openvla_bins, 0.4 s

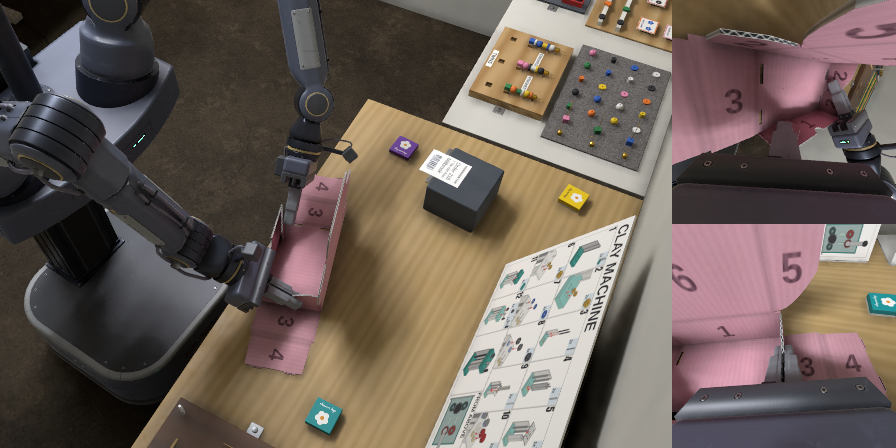R -74 136 1223, 77 48 42, -20 81 -55, 2. L -88 -11 1309, -21 96 20, -12 18 -98, 0. Base. Camera 1896, 0 -56 -83

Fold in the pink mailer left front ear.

128 128 128 128 128 128 0 136 119 134 125 133 119 1 128 128 128
